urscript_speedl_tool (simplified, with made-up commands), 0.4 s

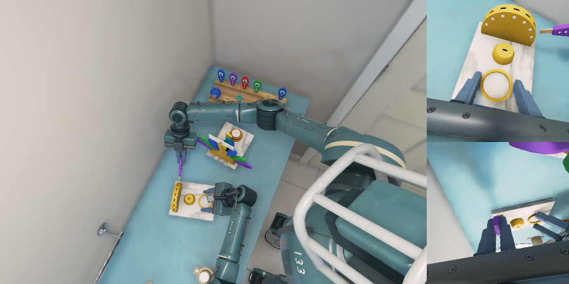R -165 1074 363, -7 86 -51, 99 0 -14, 8. L -75 1130 217, -67 74 7, 12 1 99, 57. Base. Camera 1163, -4 93 37, 100 4 0

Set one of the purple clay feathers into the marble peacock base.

right: speedl(in_tool([-0.008, 0.000, 0.030, 0.00, -0.02, 0.01]), a=5)
right: rq_move(255)
left: speedl(in_tool([0.000, 0.000, 0.000, 0.00, 0.00, 0.00]), a=5)
left: rq_move(146)
set_base([0.000, 0.000, 0.000])
